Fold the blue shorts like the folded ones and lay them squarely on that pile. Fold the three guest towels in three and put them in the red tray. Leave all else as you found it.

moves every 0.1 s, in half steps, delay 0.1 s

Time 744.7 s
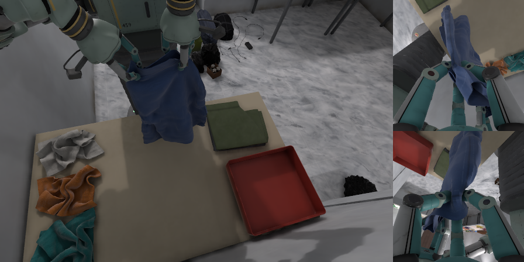C564 R466599343546588513473500596007t500480643i510499647m495498647e377579353 L496599352496600499527500404003t500510648i507495649m493495648e538561404

B500567501
B500567501
B500566501
B500563501
B500559501
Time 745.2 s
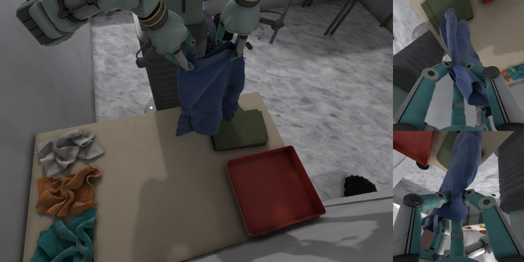C564 R502599353545588513472500596007t500480643i510499647m495498647e412579362 L531599362495600498527500404003t500510648i507495649m493495648e572561414

R493498499500502500500 B500554501
R491498500 B500548500
B500542500
B500535500
B500527501
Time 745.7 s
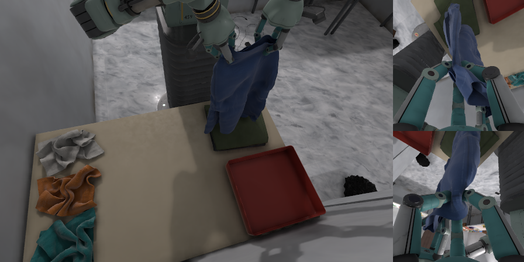C564 R528599361545588513473500596007t500480643i510499647m495498647e439579370 L557599369495600498527500404003t500510648i507495649m493495648e599561422

B500518501
B500509500
hold
hold
hold
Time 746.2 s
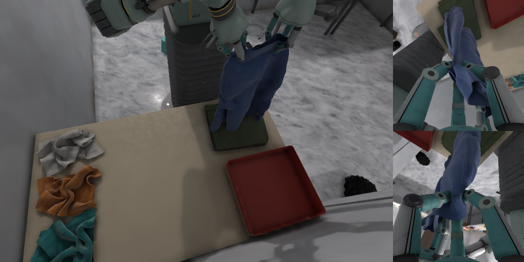C564 R534599362545588513473500596007t500480643i510499647m495498647e447579372 L563599371495600498528500404003t500510648i507495649m493495648e607561424

hold
hold
hold
hold
hold
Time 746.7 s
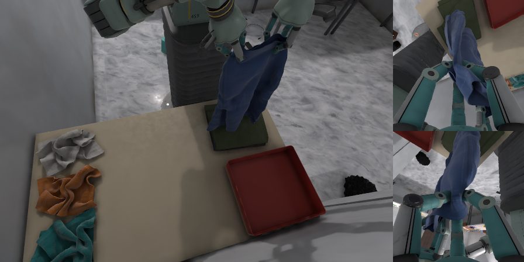C564 R534599362545588513473500596007t500480643i510499647m495498647e447579372 L563599371496600499528500404003t500510648i507495649m493495648e607561424

hold
R496496502
L499498503500500500500
hold
hold
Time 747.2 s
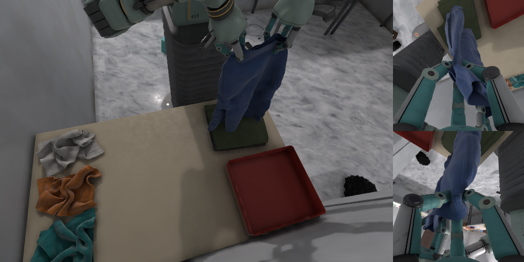C564 R533598362546588513473500596007t500480643i510499647m495498647e447579372 L563599370496600499528500404003t500510648i507495649m493495648e607561424

hold
hold
hold
hold
hold
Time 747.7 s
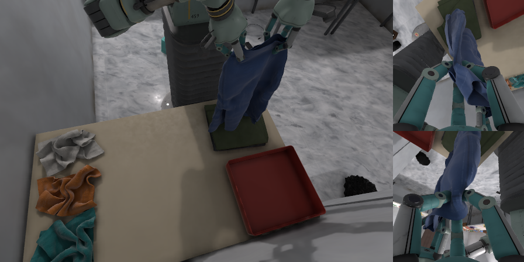C564 R534598362545588513473500596007t500480643i510499647m495498647e447579372 L563599370496600499528500404003t500510648i507495649m493495648e607562424

hold
L500496504
hold
hold
hold
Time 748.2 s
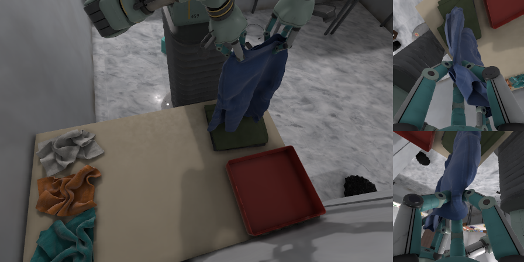C564 R534598362545588513473500596007t500480643i510499647m495498647e447579372 L563599370496600499528500404003t500510648i507495649m493495648e607562424

hold
hold
hold
hold
hold
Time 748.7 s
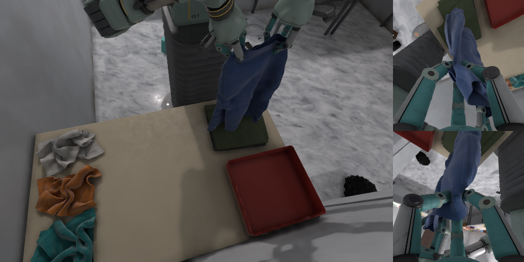C564 R534598362545588513473500596007t500480643i510499647m495498647e447579372 L563599370496600499528500404003t500510648i507495649m493495648e607562424

hold
hold
hold
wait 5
R498498508 L499496507
R496498514 L497496511
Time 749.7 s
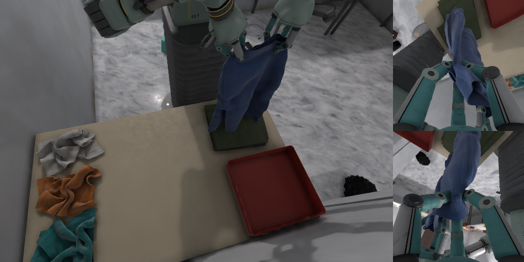C564 R534598362545588513473500596007t500480643i510499647m495498647e447579372 L563599370496600499528500404003t500510648i507495649m493495648e607562424

R494498522 L494496519
R493498529500502500500 L494496526500502500500
R489498538 L491498534500504500500
R488500545501504502500 L490500540
R487502548503504501500 L490502544498504501500
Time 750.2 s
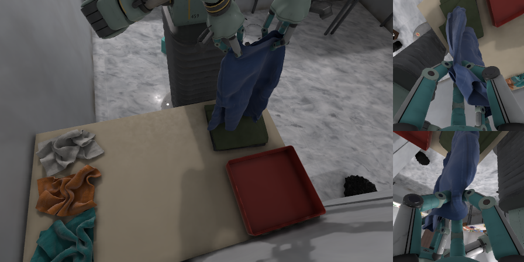C564 R532599367546588513474500596007t500480643i510499647m495498647e445580372 L562599375496600499526500403003t500510648i507495649m493495648e609562425

R487504548503504501500 L490502544500504500500
R487504548503504501500 L489504542500504500500
R488506545501504502500 L490504540500504500500
R487508543 L490506540500504500500
R489510542501504502500 L490508540500504500500
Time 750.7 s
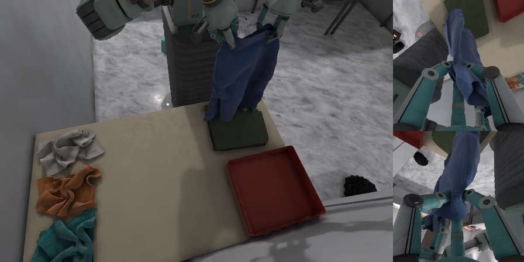C564 R530600377545588513477498597007t500480643i510499647m495498647e442581372 L559601384495600498523500403003t500510648i507495649m493495648e613563427

R490510540 L491510537500504500500
R492510539503504501500 L492510536500504500500
R492512536 L491510534500504500500
R492516536 L491512534
R490522535500502500500 L491520534
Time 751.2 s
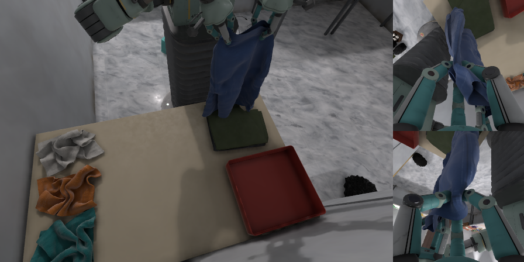C564 R528603385546588513479497598007t500480643i510499647m495498647e440583372 L557604391496600498521499402003t500510647i507495649m493495648e616565429

R491530534 L493528533
R492534532 L494534531
R494536526 L496536527
R497532515 L498532517
R500528504 L498528505
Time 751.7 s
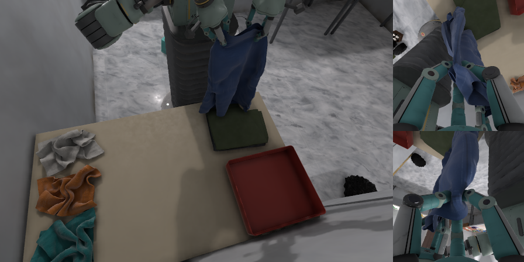C564 R526611392546588512480497598007t500480643i510499647m495498647e438588371 L556611398496600498520499402003t500510647i507495649m493495648e619570428

R502524492 L501522490
R503522480 L505520479
R506518469 L506516469
R506516465 L507514467
R504510475 L504510475
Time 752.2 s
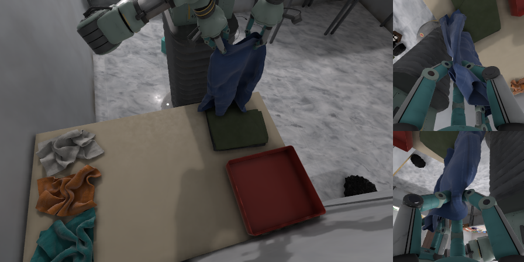C564 R527616388546588512479497598007t500480643i510499647m495498647e437592370 L557616394495600499520500402003t500510647i507495649m493495648e620573426

L503502489498502501500
hold
L500496504
L500496504500500500500
hold
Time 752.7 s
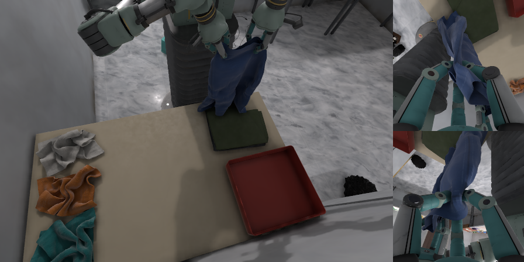C564 R528617385546588512479497598007t500480643i510499647m495498647e437593370 L557618391495600498520499402003t500510647i507495649m493495648e620574426

hold
R501500490 L501500490
R504506473 L504506475
R508512459 L508512459
R510514451 L511514453
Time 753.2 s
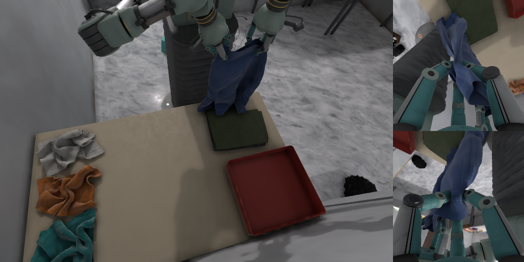C564 R528618382546588512479497598007t500480643i510499647m495498647e437593370 L558618388495600499520500402003t500510647i507495649m493495648e619575425

R510514451 L511514453
R508514457 L509512459
R507514462 L508512461
R508514464 L507512462
R507512462 L508512461
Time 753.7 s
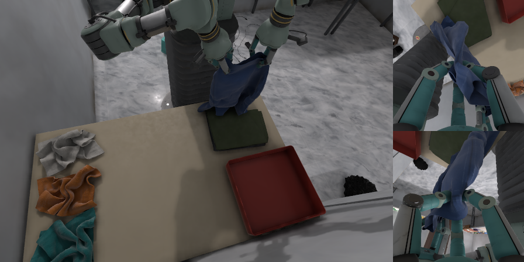C564 R531622372546588513479497598007t500480643i510499647m495498647e438596369 L560622378495600499520500402003t500510647i507495649m493495648e617576422

R508512461 L508510461
R508510461 L508510461
R508512461 L508510461
R507512462 L509512463
R507512462 L509512463
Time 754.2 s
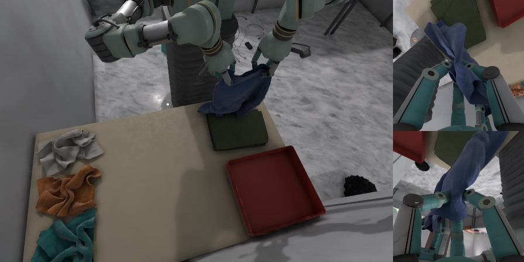C564 R532625362546588513479497598007t500480643i510499647m495498647e441597369 L562625368495600499520500402003t500510647i507495649m493495648e614578419

R507512462 L508512464
R507514462 L508512464
R508516464 L509514466
R507518467 L509516466
R507520467 L507518467
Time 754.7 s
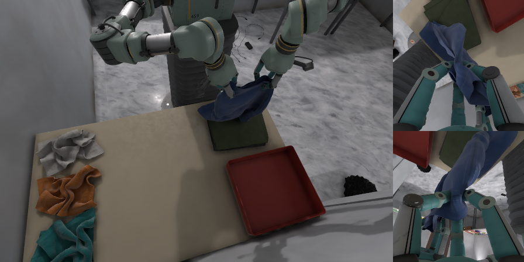C564 R534629354546588513479497598007t500480643i510499647m495498647e443598368 L564629359495600499520500402003t500510647i507495649m493495648e611580415

R507520467 L507520467
R505522468 L508522468
R506522469 L506522469
R505522472 L506520474
R504518477 L505518477
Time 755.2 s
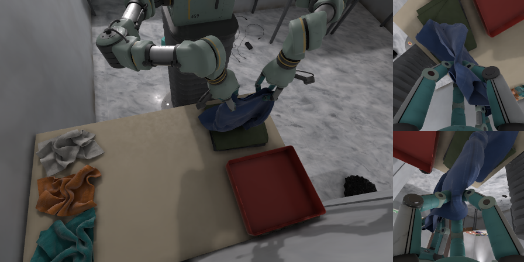C564 R536634346546588513479497598007t500480643i510499647m495498647e447601367 L565635351495600499520500402003t500510647i507495649m493495648e607583412

R503512485 L505512484
R501506490 L502508492
L501502497
R500500500
hold
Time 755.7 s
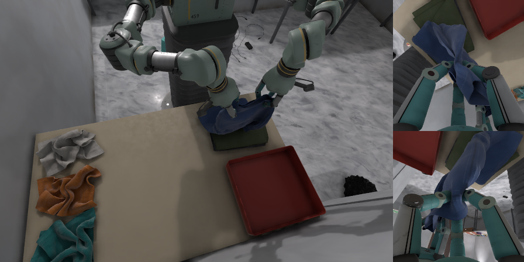C564 R536637342546588512480497598007t500480643i510499647m495498647e449602367 L566637348495600499520500402003t500510647i507495649m493495648e605585410

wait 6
R501498502 L503496501
R503498501502502499500 L505494497499504498500
R508500498503506496500 L510492490497506495500
R511504496502510495500 L514490483496510493500
R515506494503512494500 L515490478495512491500
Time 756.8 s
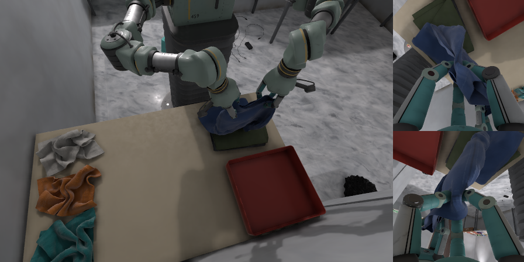C564 R537637342547588513481496598007t500480643i510499647m495498647e449603367 L567637347496600498518499402003t500510647i507495649m493495648e604585409

R518506495503512494500 L516488475495514491500
R519504494505512493500 L517488473495514491500
R519506494502512492500 L517486473495516491500
R519506492502512492500 L520488473497516490500
R519506494502512492500 L520488473497514490500
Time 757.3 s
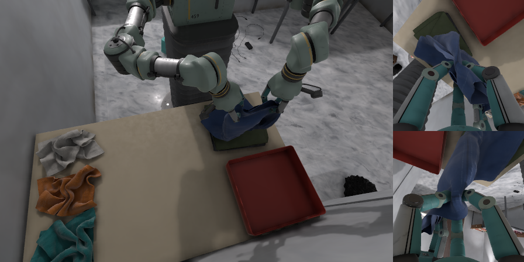C564 R541639340552585511488494599007t500480643i510499647m496498647e450606366 L570636341502600496509496400003t500510647i507495649m493495648e599583408

R519506492505512493500 L519488476495514491500
R518506495503512494500 L515488478495512491500
R511504496503510496500 L512490484496510493500
R509500500501506497500 L509492491497506495500
L505494497
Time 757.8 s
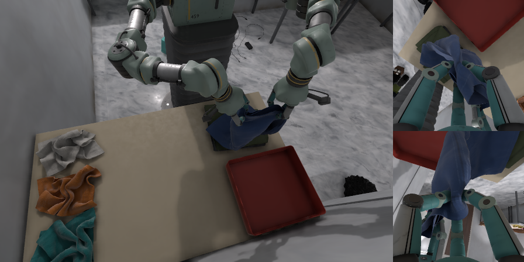C564 R546641337558581508497492600007t500480643i510499647m496498646e452610366 L575634334508599493497493400003t500510647i507495649m493495648e593582405

hold
hold
hold
hold
hold
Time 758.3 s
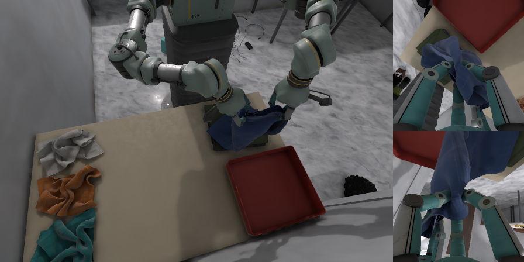C564 R546641337558581508498492600007t500480643i510499647m496498646e452611366 L575634333509599492496492400003t500510647i507495649m493495648e592582405

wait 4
R497496504 L501494506
R498492505 L500492509
R497486506498502501500 L500488512501502502500
R498480508499502503500 L499484514
R497472511497504504500 L497480520502502504500
R496466514498504505500 L496478523
R495464516497504506500 L497476524503500505500
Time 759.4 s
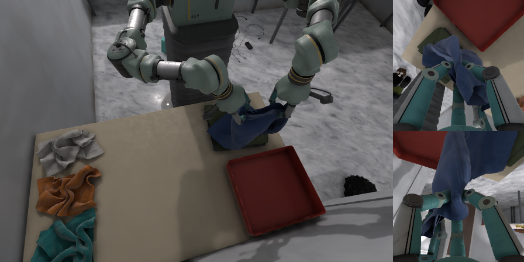C564 R546638338558582506499493600007t500480643i510499647m496498646e452609366 L575632335509599493495493400003t500510647i507495649m493495648e593580406

R495464516 L497476524503502505500
R495462516498504505500 L497474524503502505500
R495464516498504505500 L496474523503502505500
R496464518497504506500 L496474523503502505500
R494466519497504506500 L495474521503502505500
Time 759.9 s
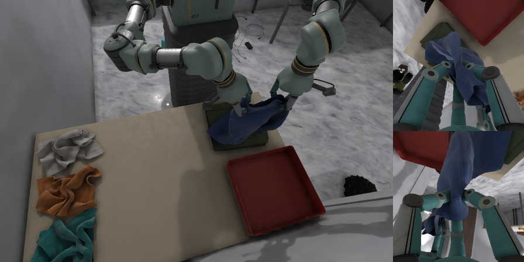C564 R545631340554584503503494600007t500480643i510499646m496498646e451602367 L574627339505600495494495400003t500510647i507495649m493495648e596577409

R494464519496504505500 L495474521503502505500
R495466521497504504500 L495474521503502505500
R495466521497502504500 L497474520503502505500
R495468521497502506500 L497476520
R495468521497504506500 L497476520503502505500
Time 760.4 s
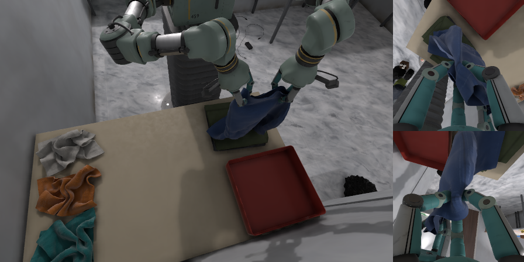C564 R544624344551586500505497600007t500480643i510499646m496498646e451596367 L573622343501600497493497400003t500510647i507495648m493495648e597574410

R495468523497504506500 L494474519503502505500
R495468523498504505500 L496474518503502505500
R495468523498504505500 L495474516502502504500
R495470523498508505500 L495474516502508504500
R495468523498514505500 L497472515502514504500
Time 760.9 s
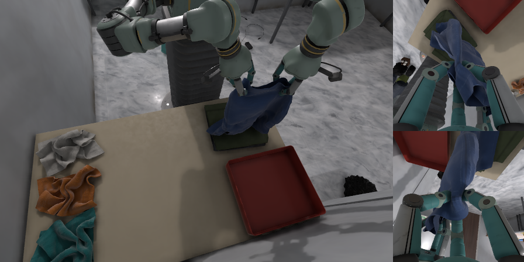C564 R543617348547588497508499600007t500480643i510499647m496498646e451590369 L572617346497600499492499400003t500510647i507495648m493495648e598572412

R496468525500518504500 L495470516501518502500
R496466527502520504500m533485470 L494470515501518502500
R496468530502520504500 L493468513501518502500
R497466531501520506500 L493466513501520502500
R497468531501520506500 L491466512499520503500
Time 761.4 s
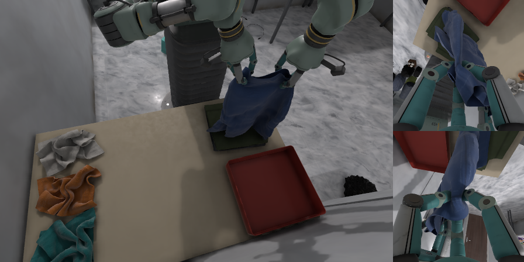C564 R542612352544589492519499598007t500480643i510499646m496498646e451584370 L571612348496600501481500402003t500510647i507495648m493495648e597568414

R498468533501520506500 L491468512499520503500
R498472533502518504500 L491470512499518503500
R498472533502518504500 L490472510501518502500
R497476531502518504500 L490474510501520502500
R497478531501520506500 L487476509501520502500
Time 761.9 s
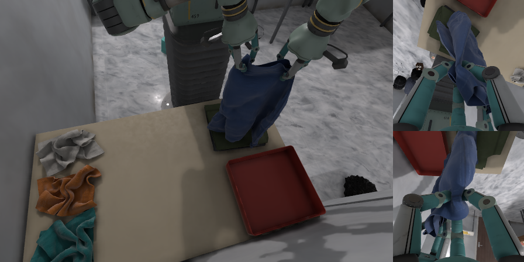C564 R541605359539591486535499594007t500480643i510498646m496498646e453577372 L569605350494600502466500406003t500510647i506495648m493496648e594564415

R497482531501520506500 L488480511501520502500
R495486532501520506500 L486486512501520502500
R495490532502522504500 L486492512501522502500
R494494531502526504500 L483496511501524502500
R492496532504528503500 L479496511501528502500
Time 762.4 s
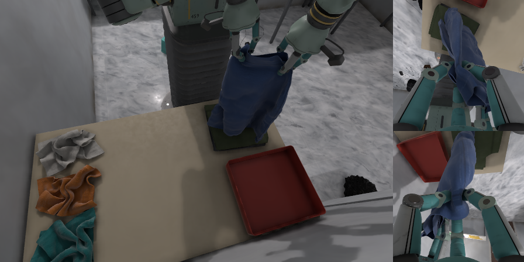C564 R540601366533593482549500587007t500480643i510498646m496498646e455571375 L567601352493600504451500413003t500510647i506495648m493496648e591562415

R491498530505528504500 L476496511501528502500
R492498523504520503500 L481496508501520502500
hold
hold
L500498504
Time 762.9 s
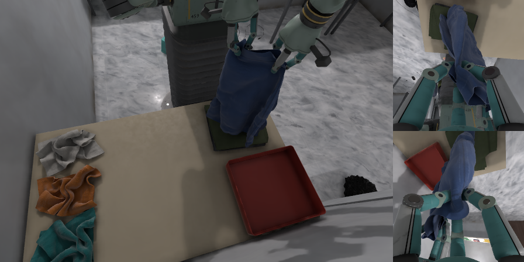C564 R539601371528594478563499578007t500480643i511498646m497498646e457569376 L563601353493600506437500422003t500510647i506495648m492496648e588561414

hold
hold
hold
R496498514501512502500e510504497 L488498507500512500500
R491498525502522504500 L474498507501522502500
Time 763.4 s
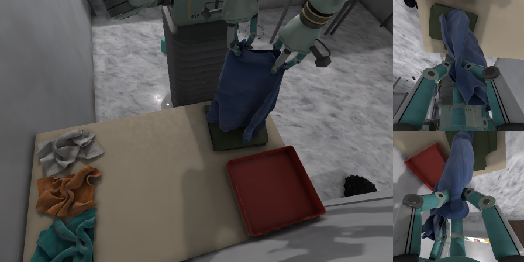C564 R539601370528594479563499578007t500480643i511498646m497498646e457569376 L563601353493600506437500422003t500510647i506495648m492496648e588562414

R489498534502530504500 L462498509501530502500
R487498534504532503500 L459500509501532502500
R488498532504532503500 L456500508501532502500
R489500531505532504500 L455500506503532501500
R490500528505532504500 L457500505503532501500
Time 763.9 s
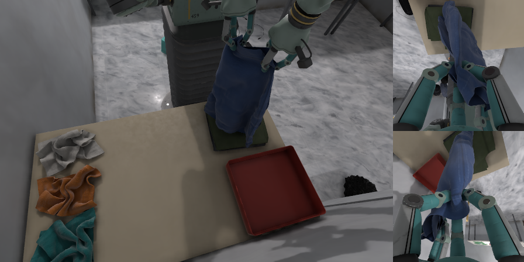C564 R537602376522595475578499563007t500480643i511498646m497498646e459567377 L555602353493599508422500437003t500510647i506495648m492496648e584561413

R490500524505532504500 L459500504501532502500
R488500520505532504500 L462500505501532502500
R489500517504532503500 L463500504501530502500
R492502514502526504500 L467502502501526502500
R491504509502520504500 L471504502501520502500
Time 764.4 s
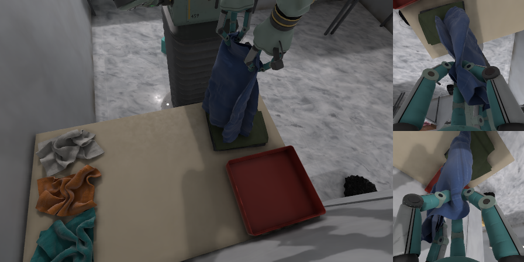C564 R534602381513596474591499542007t500480643i511498646m497498646e462564378 L546602354495599512409500458002t500510647i506494648m492496648e575561411

R490510507501514502500 L473510501501514502500
R487516505500510500500 L476516502500510500500
R484522504500508500500 L476522502500508500500
R482526501 L479526503500506500500
R482528501503506501500 L479528503500506500500
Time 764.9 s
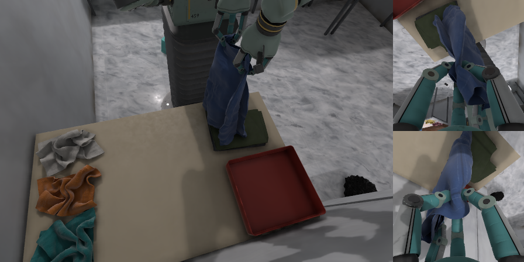C564 R531605381509596473595500532007t500480643i511498646m497498646e461565378 L540605353496599513405500468002t500510647i506494648m492496648e570563409

R479530500502506499500 L478530501500506500500
R480530502500508500500 L478528501500506500500
R479528500500506500500 L478528501
R479524500 L478524501498504501500
R478522501 L476522502
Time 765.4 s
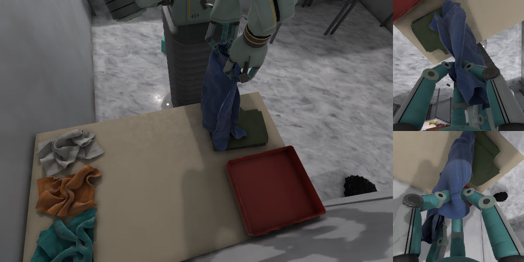C564 R527612381508596473596500527007t500480643i511498646m497498646e458570375 L535612352497599513404501473002t500510647i506494648m492496648e569567407

R478520501 L475520500
R477518499 L475518500
R475518500 L474516498
R475518500 L472516499
R472518499 L472518499
